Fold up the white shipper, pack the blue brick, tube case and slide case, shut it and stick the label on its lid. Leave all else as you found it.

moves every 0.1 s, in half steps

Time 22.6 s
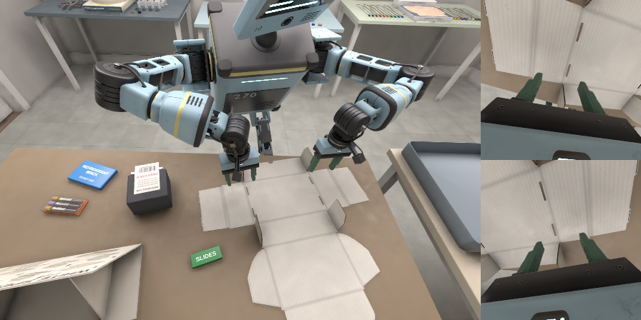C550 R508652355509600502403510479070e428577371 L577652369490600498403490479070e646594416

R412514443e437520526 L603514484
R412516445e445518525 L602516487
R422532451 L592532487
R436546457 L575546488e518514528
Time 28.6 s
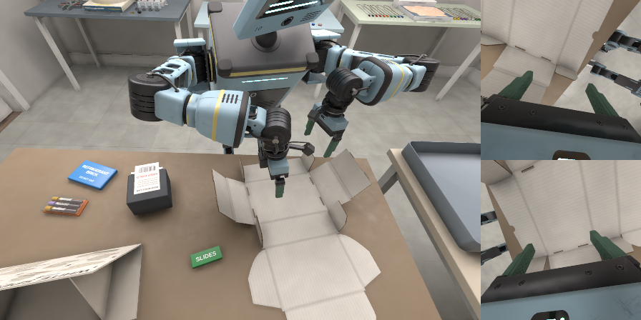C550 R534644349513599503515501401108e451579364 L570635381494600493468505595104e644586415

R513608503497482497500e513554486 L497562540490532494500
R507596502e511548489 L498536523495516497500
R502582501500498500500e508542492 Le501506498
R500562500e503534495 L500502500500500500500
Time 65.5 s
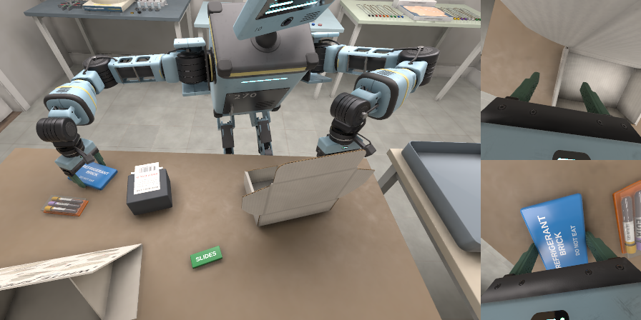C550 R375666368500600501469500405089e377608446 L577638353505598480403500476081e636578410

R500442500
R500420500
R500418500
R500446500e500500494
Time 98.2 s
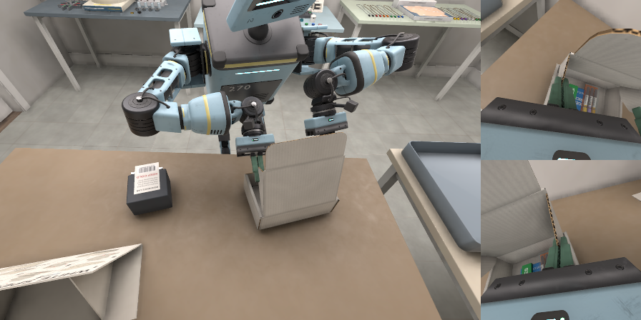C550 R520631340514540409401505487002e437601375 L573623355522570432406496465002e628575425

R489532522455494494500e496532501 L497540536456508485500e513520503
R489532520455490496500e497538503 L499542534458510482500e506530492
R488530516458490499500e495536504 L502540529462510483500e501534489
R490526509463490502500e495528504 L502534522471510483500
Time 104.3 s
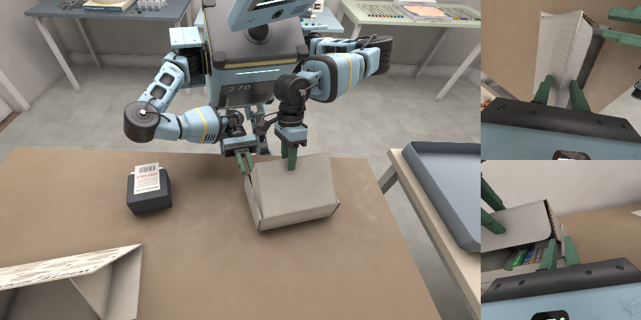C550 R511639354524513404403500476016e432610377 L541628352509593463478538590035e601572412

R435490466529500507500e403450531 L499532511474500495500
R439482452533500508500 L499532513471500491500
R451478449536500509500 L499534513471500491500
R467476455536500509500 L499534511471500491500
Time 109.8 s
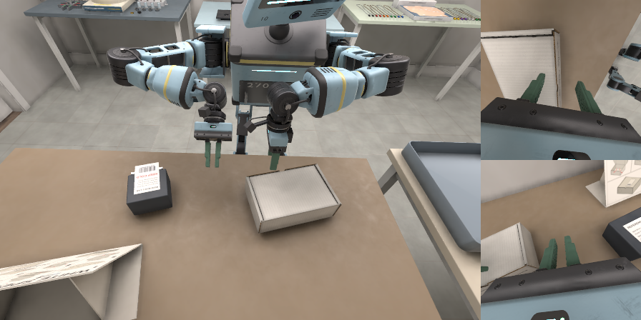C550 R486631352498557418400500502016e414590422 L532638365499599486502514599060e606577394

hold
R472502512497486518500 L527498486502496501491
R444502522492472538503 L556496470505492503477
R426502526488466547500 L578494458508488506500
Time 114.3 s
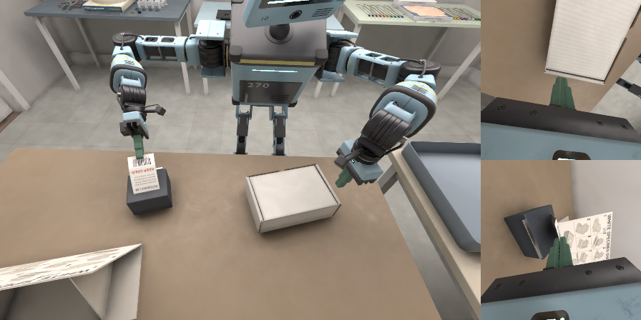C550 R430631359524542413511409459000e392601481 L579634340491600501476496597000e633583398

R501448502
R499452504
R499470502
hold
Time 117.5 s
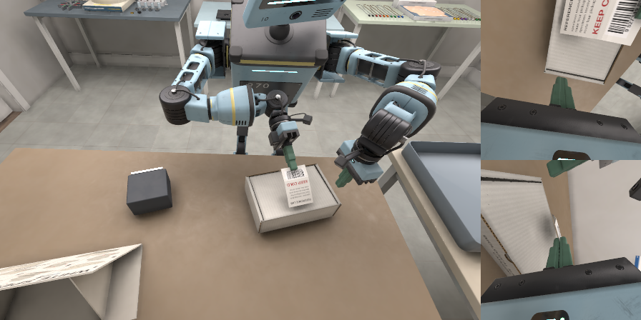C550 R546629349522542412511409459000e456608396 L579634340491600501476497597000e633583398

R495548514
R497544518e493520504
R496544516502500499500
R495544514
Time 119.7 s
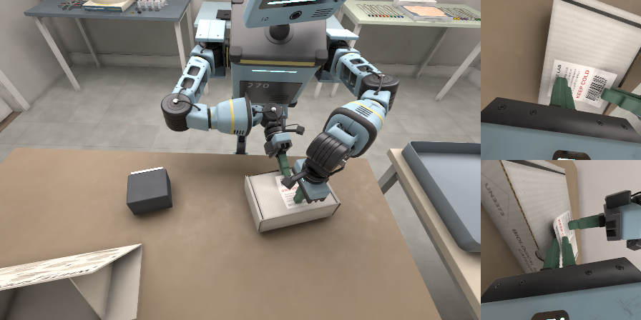C550 R545643353522542412510409459013e455616397 L549646334491600501475497597000e605590391

R497490513
R494494524
R491496529
R487494528500502500514 L500514500
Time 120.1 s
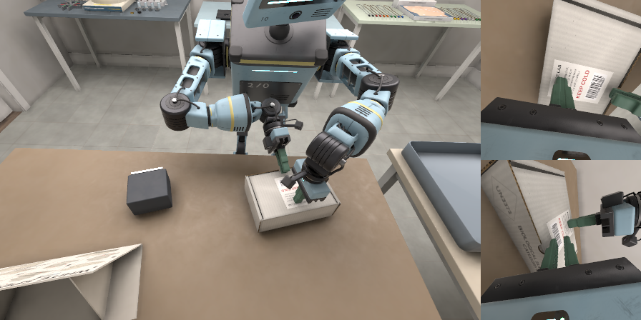C550 R543642358523542412510409459013e454616398 L549646334491600501475497597000e605590391

R465486516500514500500e492490502 L502500499
R440480502500528500516e490486501 L499484504
R422474496500538500500 L492478531
R412472497500542500518 L485488560
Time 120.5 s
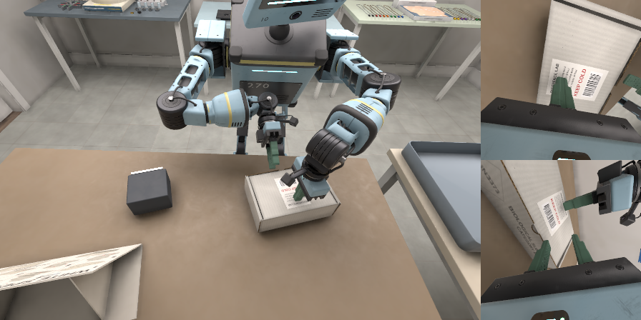C550 R534639360510542410505409458043e451614398 L549644335491600501475496597000e607589391

R410468498500544500500 L490508546
R415472498501542502513e490484503 L497526518
R425476498501538502500e489458499 L501528502
R439480498500530500500e493420498 L500514500
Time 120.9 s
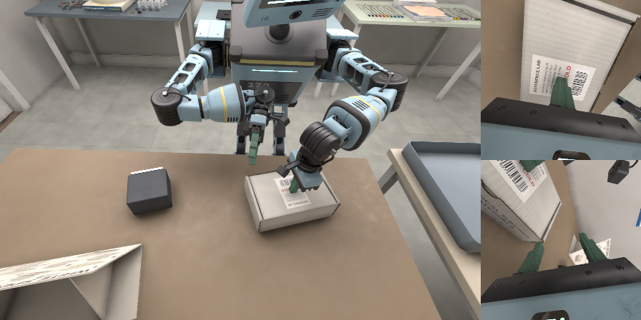C550 R514632360480542412491409459070e448610399 L547646342491600501475497597000e611589392

R465488499500518500500e493432498 L500498500
R487496497e502472499 L498482507
L491478536
L485486560e525478508
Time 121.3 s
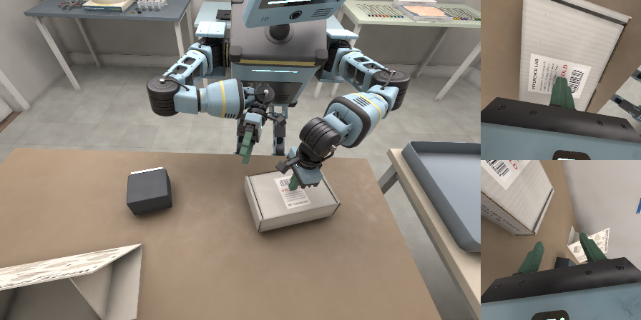C550 R509630359473542414487409460070e447601398 L546643345491600501475497597000e612587392

L488510547
L497526518
L500526500
L499518498
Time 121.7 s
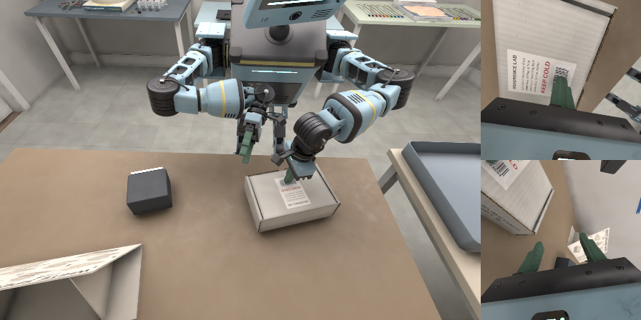C550 R509630360473542414487409460070e447601398 L545646352491600501476497597000e615587392

L499514498
hold
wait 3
R499502496
hold
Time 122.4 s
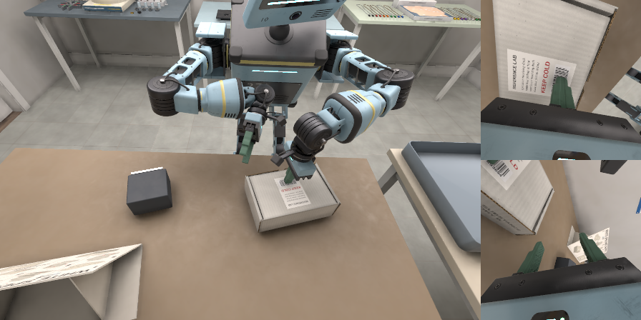C550 R509630360473542413487409460070e447601398 L545646352491600501475497597000e614587392

hold
hold
L499484498
L506454500500500500515
L531430506e528460513
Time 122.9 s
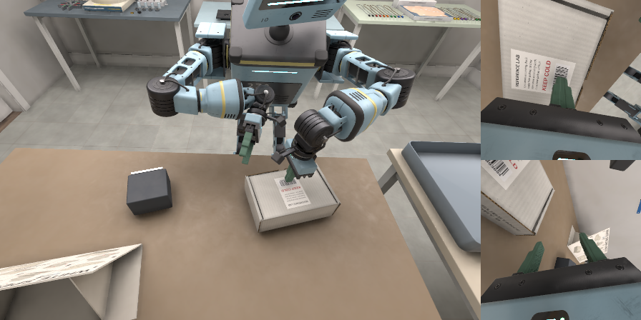C550 R509630359473542414487409460070e447601398 L545642351491600501475497597000e615585393

L561426512500500500536e556456522
L583436517
L594448518500500500528
L598454519
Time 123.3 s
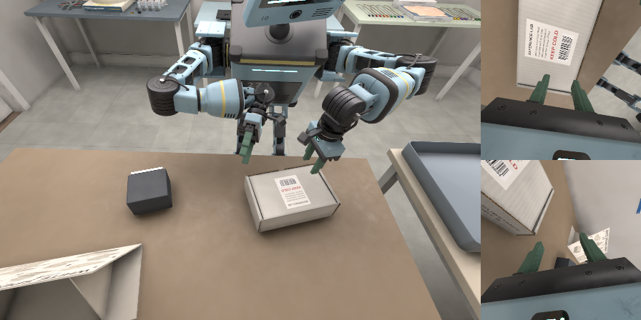C550 R509630359473542414487409460070e447601398 L561628355491600500475497597050e630578398

L596454519502500499520e578484541
L586458518e564486538
L568468515e548488532
L539482508e529492521
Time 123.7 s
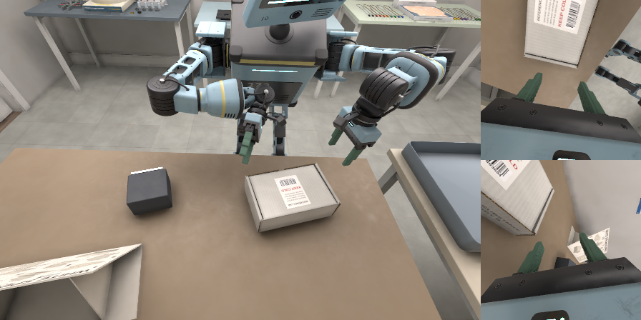C550 R509630359473542413488409460070e447601398 L580620359491600501475497597070e644575406

Le508498506
R500500500
L498502499500500500500
hold
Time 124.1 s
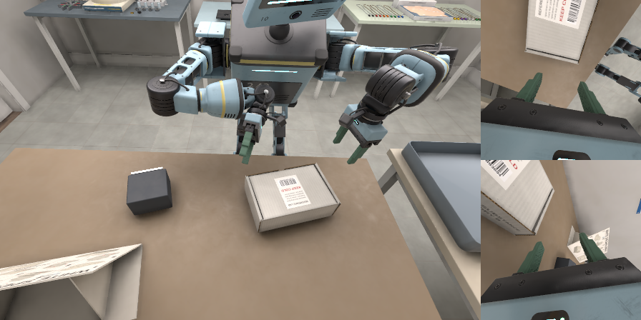C550 R509630359473542414487409460070e447601398 L581619359491600501475497597070e645575407

hold
L500500500
hold
hold
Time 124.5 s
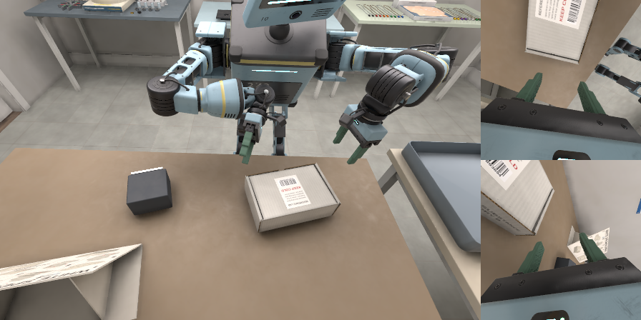C550 R509630359473542414487409460070e447601398 L582619359491600501475497597070e645575407

hold
hold
hold
hold
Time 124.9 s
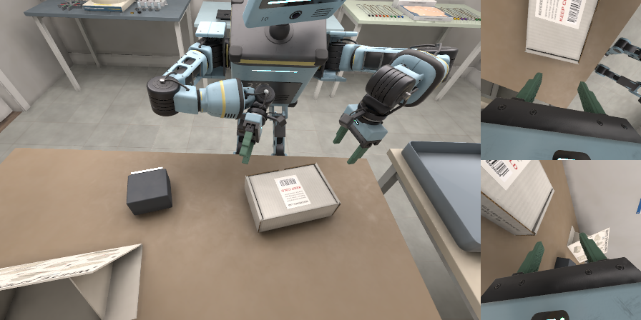C550 R509630359473542414487409460070e447601398 L582619359491600501475497597070e645575407

done
